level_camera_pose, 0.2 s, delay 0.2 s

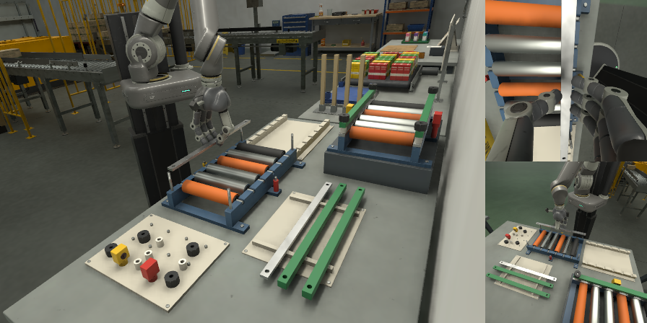R -122 390 948, -7 100 4, -83 -8 55, 14, tips 0 -20 175, 30 17 178, 0 18 178, -30 19 178. Base. Camera 538, -4 45 89, 100 8 0
R470598487493600504417492555014t500500500i500500500m500500500r500500500 B500500500

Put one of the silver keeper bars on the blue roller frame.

R465600489493600504417492555000t500522490i500488495m500490497r500488495
